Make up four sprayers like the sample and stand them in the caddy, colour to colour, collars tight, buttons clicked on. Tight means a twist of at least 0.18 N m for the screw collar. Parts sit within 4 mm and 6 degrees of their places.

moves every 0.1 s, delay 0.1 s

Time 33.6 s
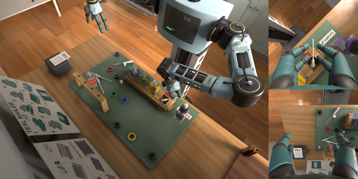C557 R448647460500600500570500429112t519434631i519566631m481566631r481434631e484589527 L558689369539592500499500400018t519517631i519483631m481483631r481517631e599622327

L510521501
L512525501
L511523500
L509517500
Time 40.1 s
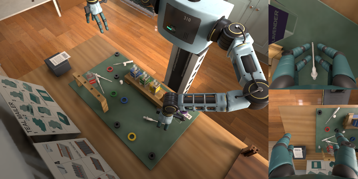C557 R448647459500600500570500429112t519434631i519566631m481566631r481434631e484589527 L540710335499600500465500406009t519514629i519489629m481491629r481509629e612628327

Lt500503501i500495502m500493502r500508502
Lt500504502m500490503r500510503
R500500501500501500500
R498502500498503500500e496510502 Lm500496501r500504501
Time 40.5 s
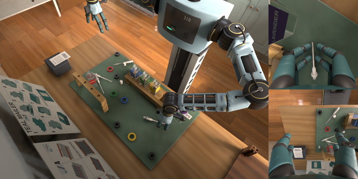C557 R448647460500600500570500429112t519434631i519566631m481566631r481434631e484589527 L540710335499600500465500406015t519516631i519485630m481485631r481515631e612628327

R493506499496507499500e492523506
R489512495493511499500e486539506
R485518488492514498500e479553503
R484523476491515498500e471563493
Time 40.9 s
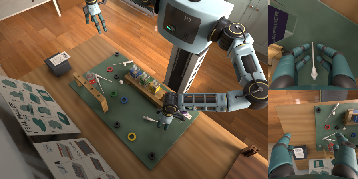C557 R445649459501600495564496424112t519434631i519566631m481566631r481434631e482594528 L540710335499600500465500406016t519516631i519484631m481484631r481517631e612628327

R484524461492514498500e464568478
R488522444494512500500e458566462
R493516429497510503500e456556445
R499507420499507507500e458541431
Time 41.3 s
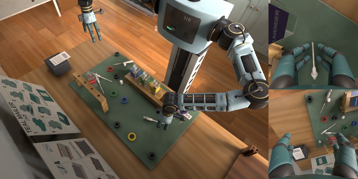C557 R440658444502599486551487415112t519434631i519566631m481566631r481434631e469620520 L540710335499600500465500406016t519516631i519484631m481484631r481517631e612628327

R504496416501505511500e463525426
R508487421502503514500e470509426
R510481432502503515500e478497433
R509481448502502514500e486493448
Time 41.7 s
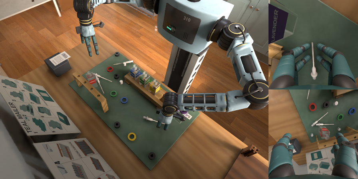C557 R441656419490599489548495412112t519434631i519566631m481566631r481434631e458625497 L540710335499600500465500406016t519516631i519484631m481484631r481517631e612628327

R507485466501501511500e492493464
R504491482e496494479
hold
hold
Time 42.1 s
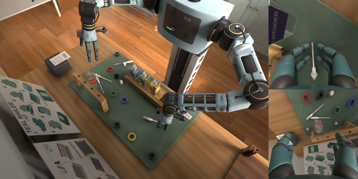C557 R442652410481598490547500412112t519434631i519566631m481566631r481434631e456623488 L540710335499600500465500406016t519516631i519484631m481484631r481517631e612628327

hold
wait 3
R502499501
R502499502 L501500501
hold
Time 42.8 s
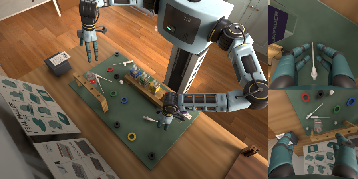C557 R442652410481598490547500412112t519434631i519566631m481566631r481434631e456623488 L540710335499600500465500406016t519516631i519484631m481484631r481517631e612628327

hold
hold
R501501500t500506500i500494500m500494500r500506500 L501491501
R501503499t500512500i500488500m500488500r500512500 L501480501
R501507498t500512500 L502463500e506485499
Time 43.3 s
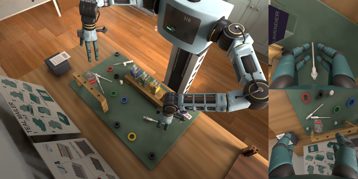C557 R442652410481598490547500412110t519437631i519563631m481563631r481437631e456623488 L540709335499600500465500406016t519517631i519484631m481484631r481517631e613627327

R501510497t500511500i500489500m500489500r500511500 L504449498e511479499
R501513496t500511500i500489500m500489500r500511500 L511438493e519475500
R500516495499501501500t500511500i500489500m500489500r500511500 L519434487
R500519493t500510500i500489500m500489500r500511500 L529434480
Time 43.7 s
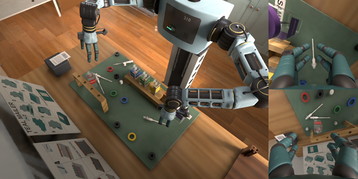C557 R442656409481598490547500412081t519453631i519549632m481549632r481451632e456625488 L542693334499600500465500406016t519517631i519484631m481484631r481517631e618620327

R500522492499501502500t500504500i500496500m500496500r500504500 L536438474500500499500
R500525491t500504500i500496500m500496500r500504500 L543443469
R500527491499500502500t500501500i500499500m500499500r500501500 L546448467
R500527491t500507499i500489499m500489499r500511499 L548454466
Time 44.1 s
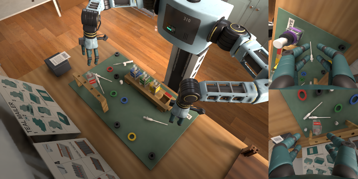C557 R442663406479597489546500411066t519460631i519542632m481542632r481458632e457628486 L553674326499600500465499406016t519517631i519484631m481484631r481517631e632616331

R501526492t500501500i500497500m500497500r500503500 L547460467
R500524493499500501500t500508499i500489499m500489499r500511499 L540470472
R500521493t500498500i500502500m500502500r500498500 L531478478
R500518494499500501500 L519487487
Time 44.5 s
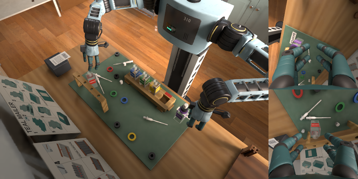C557 R442671403478597489546500411053t519465631i519535631m481535631r481465631e457631485 L567662316499600500465500406016t519517631i519484631m481484631r481517631e641615336

R500515495
R500512497 L504497498
R500508498t500499500
R500504499500500501500
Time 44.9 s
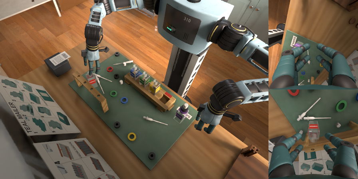C557 R442676401478597488546500411061t519462631i519538631m481538631r481462631e457632484 L570659313500600500465500406016t519517631i519484631m481484631r481517631e643615336

hold
hold
hold
hold
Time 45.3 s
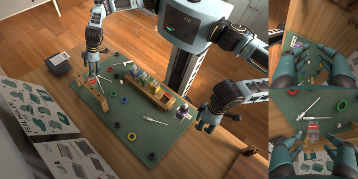C557 R442677401477597488546500411061t519461631i519538631m481538631r481462631e457632483 L570659313500600500465500406016t519517631i519484631m481484631r481517631e643615336

hold
L500500502
L499500502
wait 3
R497513500
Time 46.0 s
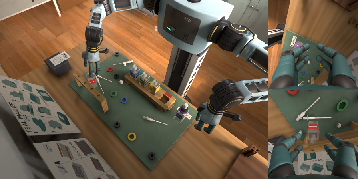C557 R442677401477597488546500411061t519461631i519538631m481538631r481462631e457632483 L570660313500600500465500406016t519517631i519484631m481484631r481517631e642615336

R494526499499501500500 L501499501
R492537498
R492538497
R493531497
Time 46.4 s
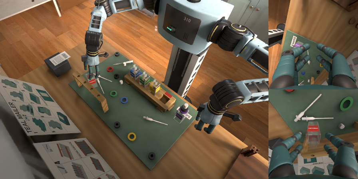C557 R440685400477597488546500411061t519461631i519538631m481538631r481462631e458634483 L570660313500600500465500406016t519517631i519484631m481484631r481517631e642615336

R495522498
R498513500
hold
hold
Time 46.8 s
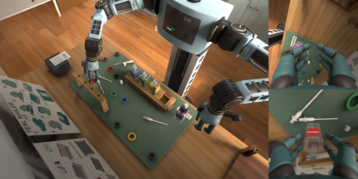C557 R438692399477597488546500411061t519461631i519538631m481538631r481462631e458638482 L570660313500600500465500406016t519517631i519484631m481484631r481517631e642615336

R500500501t500506500i500494500m500494500r500506500
Rt500512500i500488500m500488500r500512500
Rt500512500i500488500m500488500r500512500
Rt500501500i500498500m500498500r500502500
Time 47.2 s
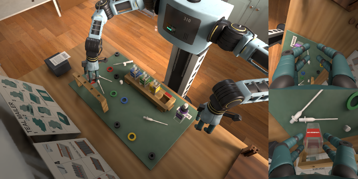C557 R438692399477597488546500411044t519471631i519530631m481530631r481470631e458638482 L570660313500600500465500406016t519517631i519484631m481484631r481517631e642615336

Rt500505499i500492498m500492498r500508498
Rt500511497i500483495m500483495r500517495
Rt500516496i500476493m500476493r500524493
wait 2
R501490501500499500500
R505479500500497500500
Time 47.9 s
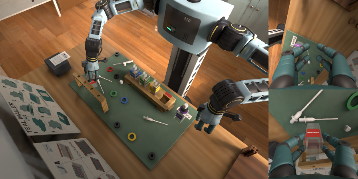C557 R438692399477597488546500411040t519472630i519528631m481528631r481472631e458638482 L570660313500600500465500406016t519517631i519484631m481484631r481517631e642615336

R517466496500492500500
R532459492500487500500e497486495
R547456488500480500500
R557456485500475500500
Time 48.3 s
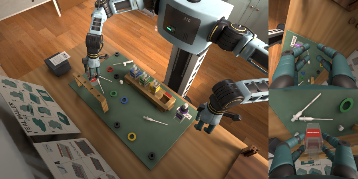C557 R444682397478596486553500415040t519472630i519528631m481528631r481472631e458634482 L570659313500600500465500406016t519517631i519484631m481484631r481517631e642615336

R564459483500470500500
R568462482500466499500
R569466482500464499500
R569468482500462499500
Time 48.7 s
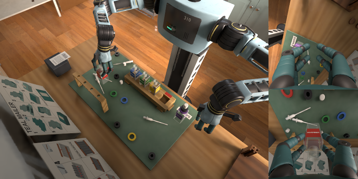C557 R464669392483596479577500437040t519472630i519528631m481528631r481472631e457631476 L570660313500600500465500406016t519517631i519484631m481484631r481517631e642615336

R570471481500461500500
R570473481500460500500
R571475481500459500500
R571477481500459499500
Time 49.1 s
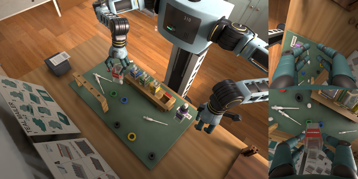C557 R485660385493596474597500474040t519472630i519528631m481528631r481472631e458629464 L570660313500600500465500406016t519517631i519484631m481484631r481517631e642615336

R572480481500459499500
R572483480500460499500
R574487480500461499500
R575492480500463499500
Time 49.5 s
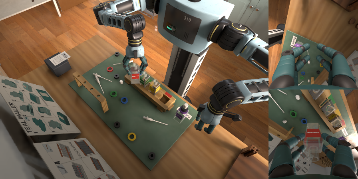C557 R508654379505597474598500518040t519472630i519528631m481528631r481472631e464627449 L570660313500600500465500406016t519517631i519484631m481484631r481517631e642615336

R576499480499465499500
R574508480499467500500
R565523483499471500500
R553537486499475499500
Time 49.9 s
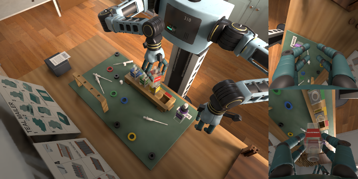C557 R532654372514597478585500553040t519472630i519528631m481528631r481472631e474626433 L570660313500600500465500406016t519517631i519484631m481484631r481517631e642615336

R535552491499482499500
R520559496499488499500
R508556499
R503545501
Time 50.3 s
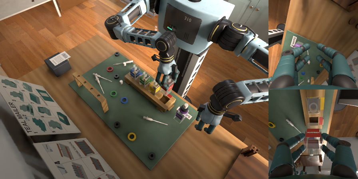C557 R543670369518597482572499569040t519472630i519528631m481528631r481472631e479633430 L570660313500600500465500406016t519517631i519484631m481484631r481517631e642615336

R501529502499499500500
hold
hold
R499501501
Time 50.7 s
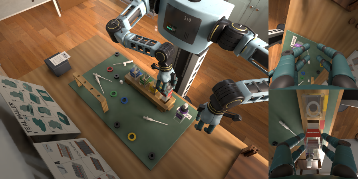C557 R544679369519596481571500570040t519472630i519528631m481528631r481472631e479637432 L570660313500600500465500406016t519517631i519484631m481484631r481517631e642615336

hold
hold
R499504502
R499509503
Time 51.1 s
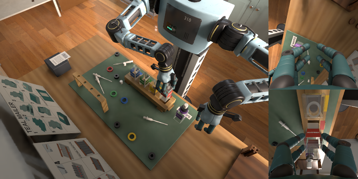C557 R544680369519596481571500570040t519472630i519528631m481528631r481472631e479637432 L570660313500600500465500406016t519517631i519484631m481484631r481517631e642615336

R499512503
R500514503
R500515502500499500500
R500516501
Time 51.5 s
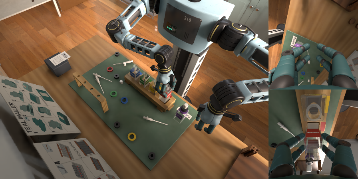C557 R544683369519596481571500570040t519472630i519528631m481528631r481472631e479639433 L570660313500600500465500406016t519517631i519484631m481484631r481517631e642615336

R500516501
R500515501
R500512502
R500509502
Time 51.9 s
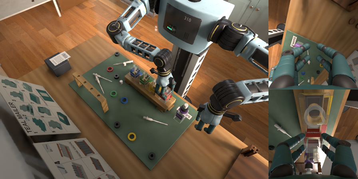C557 R544689369519597482571500571040t519472630i519528631m481528631r481472631e479641433 L570660313500600500465500406016t519517631i519484631m481484631r481517631e642615336

hold
hold
hold
hold
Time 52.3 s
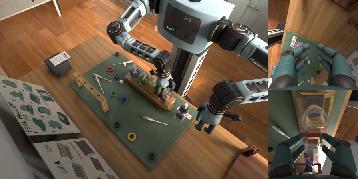C557 R543690369519597482571500571043t519471631i519530631m481530631r481471631e479641433 L570660313500600500465500406016t519517631i519484631m481484631r481517631e642615336

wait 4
Rt500507499i500488498m500489498r500511498
Rt500501500i500501500m500501500r500501500
Rt500498500i500502500m500502500r500498500
Rt500496500i500504500m500504500r500496500
Rt500493500i500506500m500506500r500493500
Rt500494500
hold
hold
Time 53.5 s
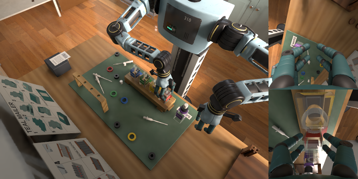C557 R544690369519597482571500571055t519465631i519535631m481535631r481465631e479641433 L570660313500600500465500406016t519517631i519484631m481484631r481517631e642615336

hold
hold
R499490501
R499479501
R499462501
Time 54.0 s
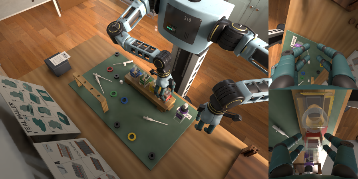C557 R543688369519596482571500571056t519464631i519536631m481536631r481464631e479640433 L570660313500600500465500406016t519517631i519484631m481484631r481517631e642615336

R499450502t500505500i500495500m500495500r500505500
R494446502501500501500
R485451502502500502500t500505500i500495500m500495500r500505500
R469467502504500503500i500496500m500496500r500504500
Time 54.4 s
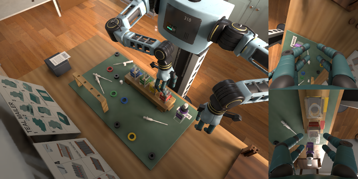C557 R542673369518597482571500571048t519468631i519532631m481532631r481468631e477633432 L570660313500600500465500406016t519517631i519484631m481484631r481517631e642615336

R453484503504500504500t500508499i500488498m500488498r500512498
R440503504505500505500t500503500i500495500m500495500r500505500
R432517504506500506500t500499500i500501500m500501500r500499500
R430529504507501507500t500496501i500505501m500505501r500495501
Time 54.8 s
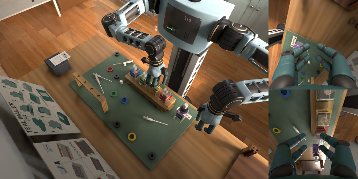C557 R525671370513598487571500571038t519472630i519526631m481526630r481474630e472631437 L570660313500600500465500406016t519517631i519484631m481484631r481517631e642615336

R431536504508500507500
R433541504507500507500
R435544505507500507500
R440545505506500507500m500501500
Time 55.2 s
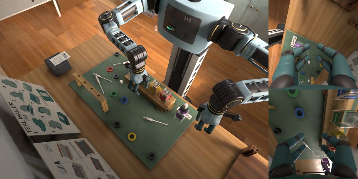C557 R503683371507600495571499571044t519469631i519530631m481530631r481470631e468633443 L570660313500600500465500406016t519517631i519484631m481484631r481517631e642615336

R446545504505500506500
R459540503503500505500
R472532503502500504500
R485521502
